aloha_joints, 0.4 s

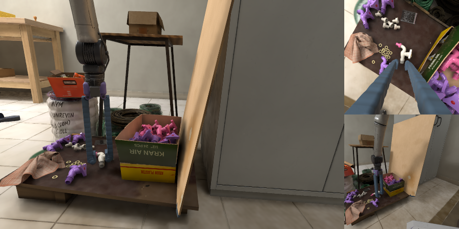R joints 38 93 65 0 21 -17, 636 -478 157, 1 0 -100, -37 -93 0, 34. Torso joints 10. Camera -67 -225 560, 71 -65 -29, -67 -74 4
[0.670, 1.625, 1.136, 0.009, 0.372, -0.299, 0.18, 0.010]

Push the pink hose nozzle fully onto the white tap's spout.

[0.668, 1.687, 1.050, -0.005, 0.400, -0.284, 0.18, 0.010]
